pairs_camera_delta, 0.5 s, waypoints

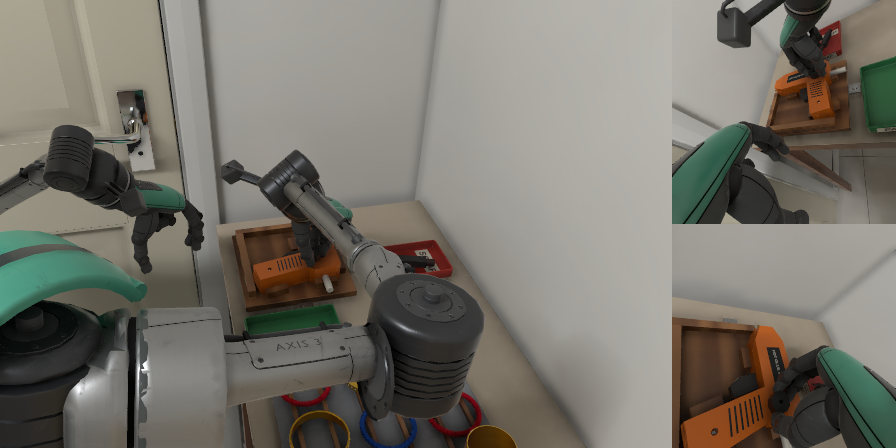R -37 47 966, -4 82 57, 44 -50 75, 17, tips 12 31 124, 24 64 125, 6 62 124, -10 41 59, -21 40 53. L -248 42 898, -3 81 58, -67 41 -62, 66, tips 15 -6 124, 24 -88 125, 7 -87 125, -10 -40 66, -21 -39 59. Base. Camera 659, 3 -81 -58

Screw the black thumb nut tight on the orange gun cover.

R: position x=-1 y=-1 z=+1 rotation rx=-1.6 ry=+32.7 rz=+22.4 grip=-14 thumb thumb_x=+9 thumb_y=+15 thumb_z=-5 index index_x=-1 index_y=-5 index_z=-1 middle middle_x=+0 middle_y=-4 middle_z=-2 ring ring_x=+0 ring_y=+2 ring_z=-3 little little_x=+0 little_y=+0 little_z=-1 | L: position x=+0 y=+0 z=+1 grip=+1 thumb thumb_x=+0 thumb_y=+0 thumb_z=+0 index index_x=+1 index_y=-1 index_z=+0 middle middle_x=+0 middle_y=-1 middle_z=+0 ring ring_x=+0 ring_y=+0 ring_z=-1 little little_x=+0 little_y=+0 little_z=+0 | base forward=+0 left=+0 turn_left=+0.0
